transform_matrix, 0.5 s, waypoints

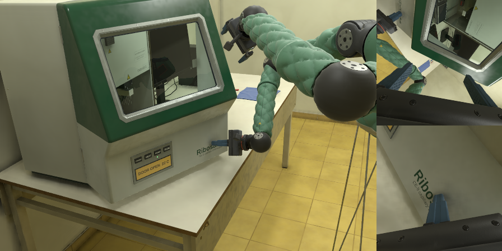R 542 -527 121, 72 -67 -18, -21 -45 87, 0. L 532 -367 583, -7 -84 -54, 31 -53 78, 110. Camera 1130 858 879, -29 -87 -41, -94 34 -4
right matrix: 0.663 -0.206 0.719 0.542 0.589 -0.449 -0.672 -0.527 0.462 0.869 -0.177 0.121; gripper: 0.000
left matrix: 0.947 0.314 -0.070 0.532 0.116 -0.535 -0.837 -0.367 -0.300 0.785 -0.543 0.583; gripper: 0.110

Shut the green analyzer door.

right matrix: 0.662 -0.202 0.722 0.542 0.595 -0.444 -0.670 -0.545 0.455 0.873 -0.174 0.122
left matrix: 0.947 0.313 -0.069 0.533 0.116 -0.536 -0.836 -0.367 -0.298 0.784 -0.544 0.582
